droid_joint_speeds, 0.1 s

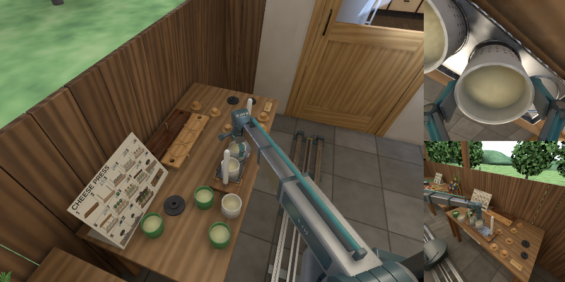R joints 52 82 145 145 0 -82 -92, 505 -587 98, 0 0 -100, 64 -77 0, 89. Torso joints 682. Base. Camera 329 216 1030, 25 -64 -73, -93 -36 -1

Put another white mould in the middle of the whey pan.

[0.00, -0.04, 0.006, 0.006, 0.00, 0.03, 0.00, 0.17, 0.000, 0.000, 0.000, 0.00]
